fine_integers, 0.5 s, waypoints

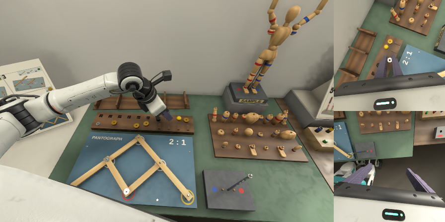R 280 -342 300, 0 0 -100, 0 -100 0, 128. L 490 116 112, 32 -31 -90, -71 -71 -1, 16. Base. Head 16 50. Camera 144 21 565, 62 18 -76, 28 -96 0
28003,-34209,29985,-31412,-2,5,12800,49034,11626,11168,26845,-11096,6307,1650,0,0,0,2809,8684

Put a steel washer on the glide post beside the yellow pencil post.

28007,-34203,29961,-31416,1,0,12800,34728,9781,11376,23776,-15613,5440,47,-7,-2,1,2805,8681
